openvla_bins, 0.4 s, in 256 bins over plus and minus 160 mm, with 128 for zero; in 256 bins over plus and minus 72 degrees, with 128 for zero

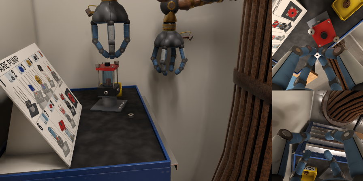R 149 -95 1190, 2 95 31, -43 29 -86, 62, tips 0 -40 179, 41 0 179, -1 41 178, -40 0 179. L -88 -135 935, 2 95 30, -11 -30 95, 13, tips 0 16 178, 17 0 178, 0 -17 179, -16 0 178. Base. Camera 382, -2 -95 -31

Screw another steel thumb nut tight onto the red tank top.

128 128 128 128 128 128 81 128 128 128 128 128 128 128 128 128 128 128 128 129 129 136 128 116 124 0 128 128 128 128 128 128 128 128 128 128 128 128 128 128 128
